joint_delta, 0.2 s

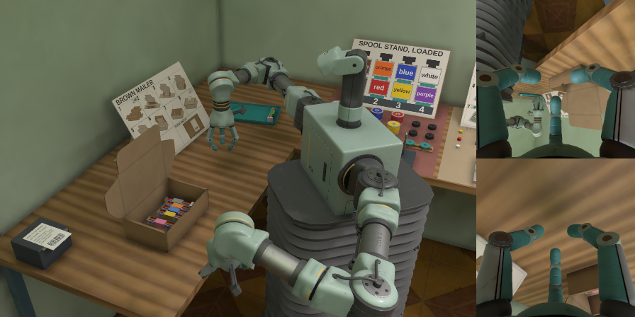R joints 97 91 -86 133 -124 121 103, 291 -419 902, 0 0 -100, 21 98 0, 40, tips 0 -27 146, 24 14 146, -24 14 147. L joints 92 64 -79 110 -87 91 48, 436 221 971, -1 -57 -82, 87 40 -29, 45, tips 0 31 133, 27 -15 132, -26 -15 133. Torso joints 266. Base. Camera 607 1079 1817, -20 -82 -54, -97 25 -1

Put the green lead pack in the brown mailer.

R495643514476471530414499t500500500i500500500m499500500 L503499500498500503500501t500501500i500500500m499500499 T498 B500500500
